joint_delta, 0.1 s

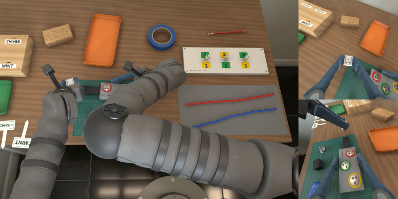R joints 98 -21 131 119 107 106 7, 543 -311 27, 67 33 -66, 44 -90 0, 63. L joints 85 -10 -104 55 -120 46 -158, 680 -242 65, 48 -45 -76, -68 -73 1, 27. Camera 294 -80 815, 14 -32 -94, -87 -50 4

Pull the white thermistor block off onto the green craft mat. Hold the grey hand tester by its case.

R500498498499499494506490 L470476477442452491577475
